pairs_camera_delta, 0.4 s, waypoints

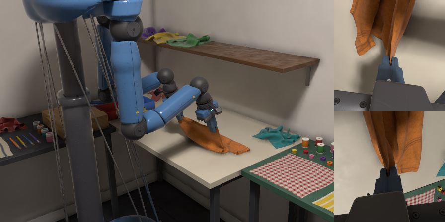R 200 77 1649, 32 80 51, 69 -56 45, 4. L 62 28 1802, 30 81 50, -69 54 -48, 3. Base. Camera 766, -5 -94 -34

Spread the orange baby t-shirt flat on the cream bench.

R: position x=-36 y=+32 z=-24 rotation rx=+0.1 ry=+0.0 rz=-0.1 grip=+1 | L: position x=-32 y=+29 z=-15 rotation rx=+0.1 ry=+0.2 rz=-0.1 grip=+1 | base forward=+0 left=+0 turn_left=+0.0
